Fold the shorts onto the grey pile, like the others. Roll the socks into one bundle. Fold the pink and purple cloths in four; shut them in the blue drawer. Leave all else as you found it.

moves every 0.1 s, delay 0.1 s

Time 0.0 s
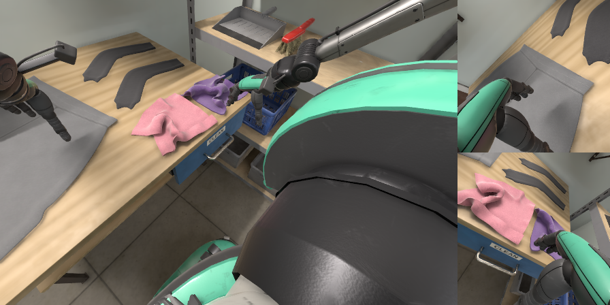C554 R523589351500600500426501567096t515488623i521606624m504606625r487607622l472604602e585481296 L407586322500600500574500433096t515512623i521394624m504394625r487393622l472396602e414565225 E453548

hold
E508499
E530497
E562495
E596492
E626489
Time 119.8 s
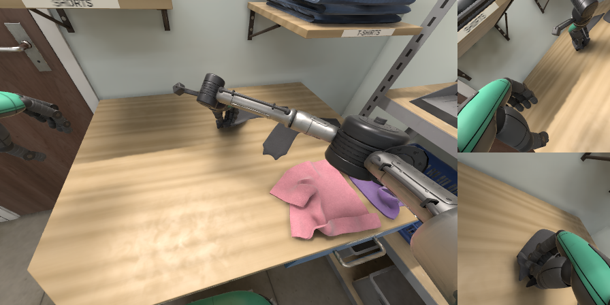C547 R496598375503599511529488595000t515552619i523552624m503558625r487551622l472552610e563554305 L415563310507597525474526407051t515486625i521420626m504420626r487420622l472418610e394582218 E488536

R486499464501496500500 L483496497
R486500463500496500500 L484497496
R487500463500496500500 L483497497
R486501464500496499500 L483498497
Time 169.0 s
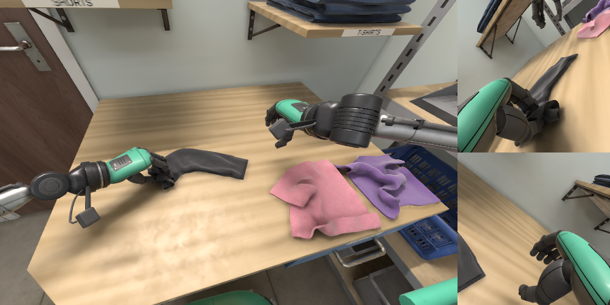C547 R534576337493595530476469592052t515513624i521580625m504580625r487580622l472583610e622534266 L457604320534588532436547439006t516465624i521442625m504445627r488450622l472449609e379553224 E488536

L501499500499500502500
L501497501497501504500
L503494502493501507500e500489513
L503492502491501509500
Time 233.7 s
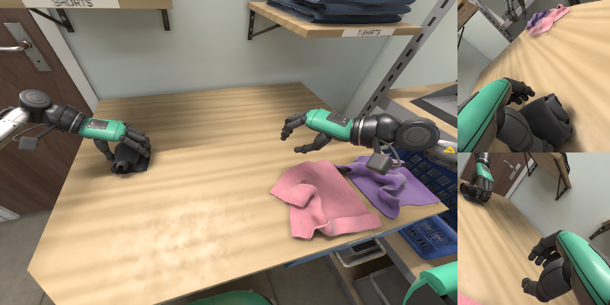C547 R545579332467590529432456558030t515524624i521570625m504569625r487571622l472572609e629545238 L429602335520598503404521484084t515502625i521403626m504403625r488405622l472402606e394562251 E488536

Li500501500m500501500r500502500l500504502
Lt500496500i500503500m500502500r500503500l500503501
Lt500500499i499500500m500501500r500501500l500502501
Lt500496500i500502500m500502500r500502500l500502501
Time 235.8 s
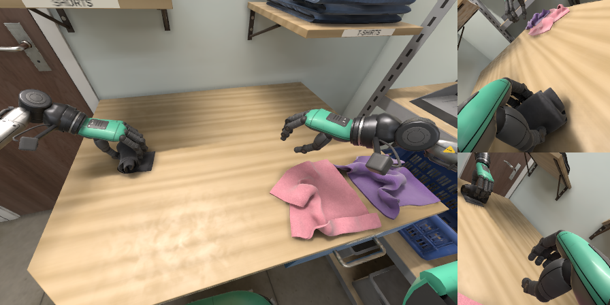C547 R545579332467590529431456558030t515524624i521570625m504569625r487571622l472572609e629545238 L429602335521598503404521484040t515478623i521424625m504422625r487425622l473423609e394562251 E488536

Lt501494499i500505500m500504500r500503500l500503500
Lt501494499m500504500r500503500l500503500
Lt500496500r500503500
Lt500499500m500502500r500503500l500503500
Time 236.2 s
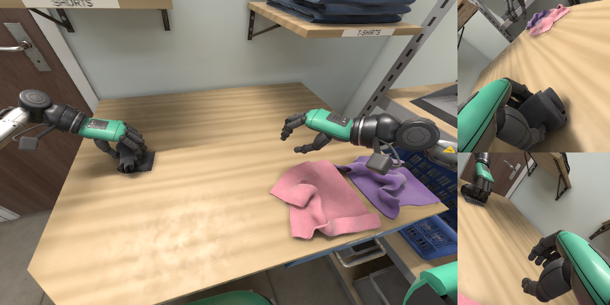C547 R545579332467590529432456558030t515524624i521570625m504569625r487571622l472572609e629545238 L429602335521598503404521484031t516474623i521429625m504427625r487429622l472427609e394562251 E488536

Lt500501500m500502500r500503500l500503500
Lt500501500l500503500
Lr500502500
Lt500501500
hold
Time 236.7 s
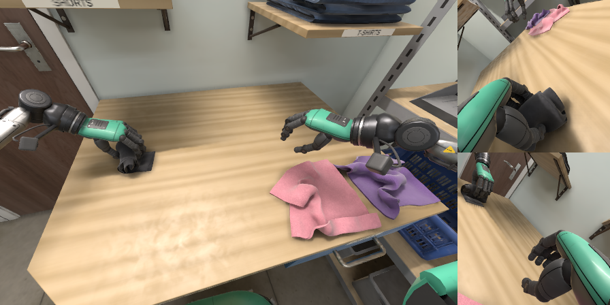C547 R545579332467590529431456558030t515524624i521570625m504569625r487571622l472572609e629545238 L429602335521598503404521484030t515474623i521429625m504429625r487433622l472432609e394562251 E488536

Lt500501500i500500501
hold
L500500500500500502500t500501501m500499500
L501499500499500504500
L503498500499500508500m500500501
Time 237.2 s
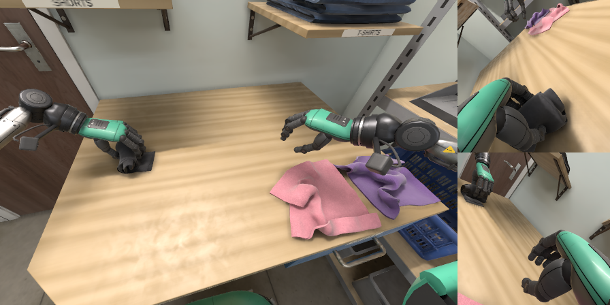C547 R545579332467590529431456558030t515524624i521570625m504569625r487571622l472572609e629545238 L429602335518598503403518484033t515477624i521429626m504429625r487434622l472432609e394562251 E488536

L505497500498500512500t500499500m500501500r500501500l500501500
L505497500498500514500
L506497501498500515500t500498500i500501500m500501500l500501500
L506498501498500516500r500501500
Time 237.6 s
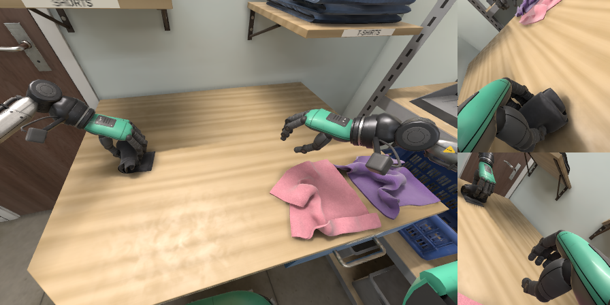C547 R545579332467590529432456558030t515524624i521570625m504569625r487571622l472572609e629545238 L431601335500600500401500483032t515476624i521429626m504429625r487434622l472433609e394559253 E488536

L506498501498500516500l500501500
L506498501498500516500i500501500m500501500r500501500
L506498500497500515500t500499500r500501500l500501500
L506498501497500515500m500501500l500501500
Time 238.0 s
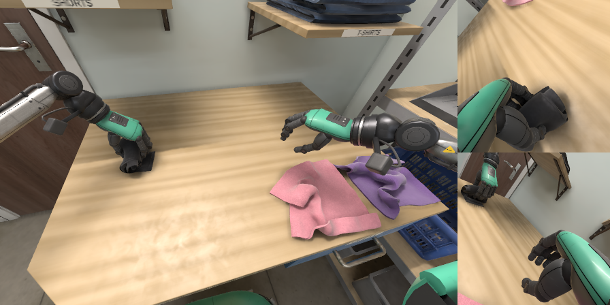C547 R545579332467590529431456558030t515524624i521570625m504569625r487571622l472572609e629545238 L432601336481598497403480484031t515476625i521430626m504430625r487435622l472433609e395556257 E488536

L505498501498500515500t500498500i500501500m500501500r500501500
L506499501498500516500r500501500l500501500
L506499500498500516500i500502500m500501500e510489513
L506499500498500516500m500501500r500502500l500501500
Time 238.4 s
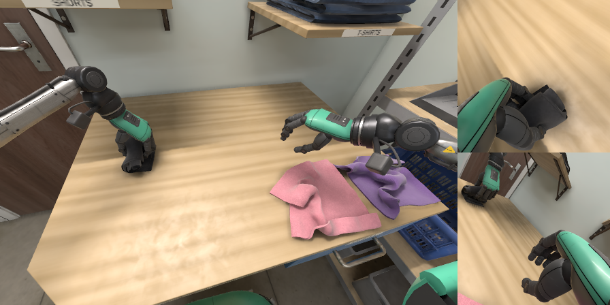C547 R545579332467590529431456558030t515524624i521570625m504569625r487571622l472572609e629545238 L433600336458590493411457485028t515474625i521431626m504431625r487436622l472435609e400552263 E488536

L506499501498500515500t500498500l500501500
L506501501497500515500m500501500l500501500
L506500501497500515500i500502500m500501500l500501500
L505501500498500515500m500502500r500501500l500501500
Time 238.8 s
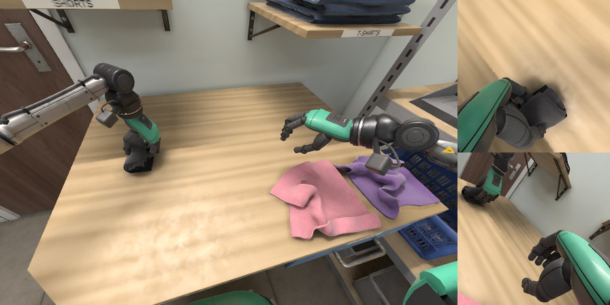C547 R545579332467590529431456558030t515524624i521570625m504569625r487571622l472572609e629545238 L435600336442581490421441487027t516474625i521432626m504432625r487438622l472436609e404550267 E488536

L505500500498501515500t500498500l500501500
L504500500498500512500r500502500l500501500
L504500501499500508500t500497499i500502499l500502500
Lm500501500
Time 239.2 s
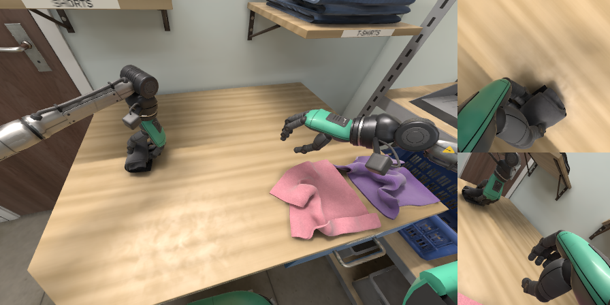C547 R545579332467590529431456558030t515524624i521570625m504569625r487571622l472572609e629545238 L436600336428568487433427489025t516473625i521433626m504434625r487439622l472437609e411549272 E488536

Lr500501500
Lm500501500
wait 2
L500499499
L500498499t499499500r500499500l500498500
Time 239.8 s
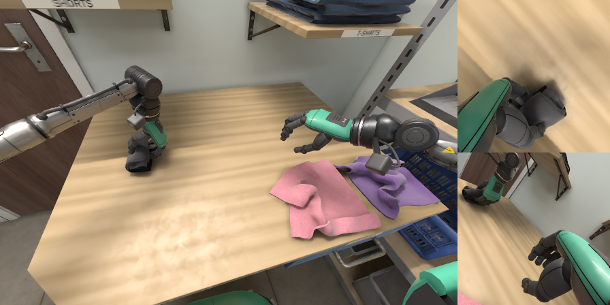C547 R545579332467590529432456558030t515524624i521570625m504569625r487571622l472572609e629545238 L436600336427567488434426489023t516472624i520434625m504435625r487440622l472438609e412548273 E488536

L501496500t499505500i501495500m500495500r500491500l500491501
L502496500t500503500i501498500m500497500r500492500l500491500
L503496500t500508500i500493500m500492500r500491499l500490500
L505496500t500502500i500499500m500498500r500496500l501496499
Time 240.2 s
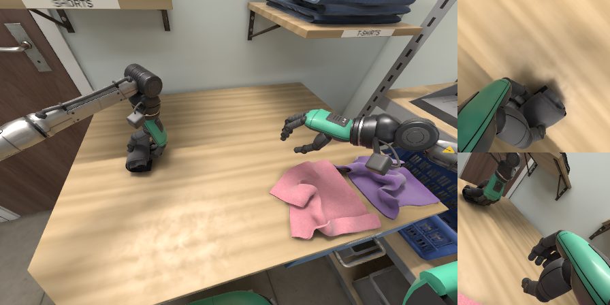C547 R545579332467590529432456558030t515524624i521570625m504569625r487571622l472572609e629545238 L437599336427567488434426489030t515476624i521431625m504431626r487432622l472430609e412548273 E488536

L507496501t500506500i500494500m500494500r500492500l501493500
L508498501t500510500i500490500m500490500r500489500l500490500
L508498502t500514500i500486500m500486500r500487500l500486500
L509498502r500490500
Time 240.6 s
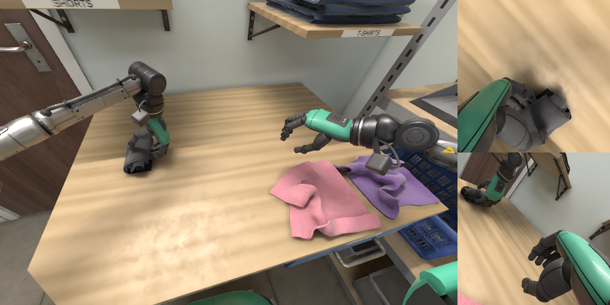C547 R545579332467590529432456558030t515524624i521570625m504569625r487571622l472572609e629545238 L440598337427567488434426489054t515487624i521419626m504419626r487419622l472416609e414548274 E488536

L510498501
L511497501l500498500
L511494501l500499500
L511491502
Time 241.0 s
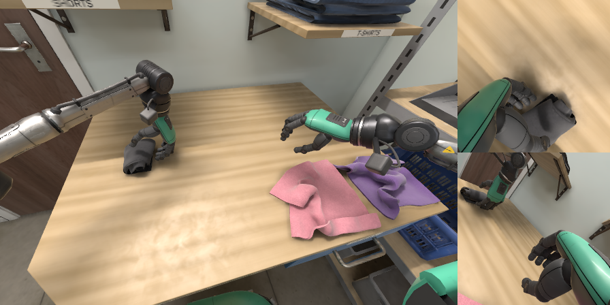C547 R545579332467590529431456558030t515524624i521570625m504569625r487571622l472572609e629545238 L444596338427567488434426489064t515493624i521414625m504414626r487413622l472410609e417547276 E488536

L510485501
L509482501
L505486501
hold
